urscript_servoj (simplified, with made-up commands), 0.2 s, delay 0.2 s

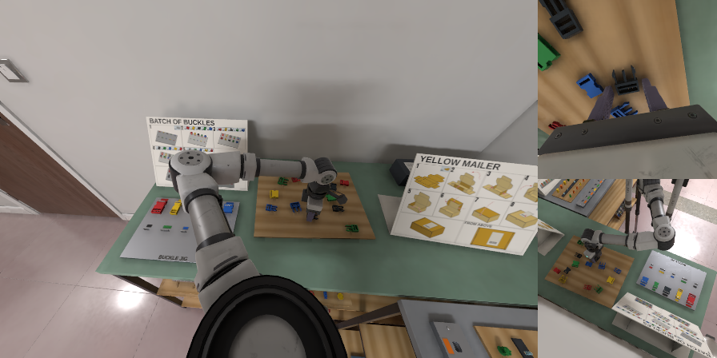R joints -34 93 102 117 93 79 21, 633 -170 26, 0 1 -100, -97 25 0, 50. Torso joints 632. Base. Camera 250 -2 624, 69 -1 -73, -2 -100 0
servoj([-0.5960, 1.6218, 1.7736, 2.0501, 1.6182, 1.3761, 0.3655])
rq_move(138)
set_torso([0.632])
set_base([0.000, 0.000, 0.0000])

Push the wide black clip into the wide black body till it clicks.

servoj([-0.5959, 1.6179, 1.7809, 2.0492, 1.6259, 1.3713, 0.3624])
rq_move(245)
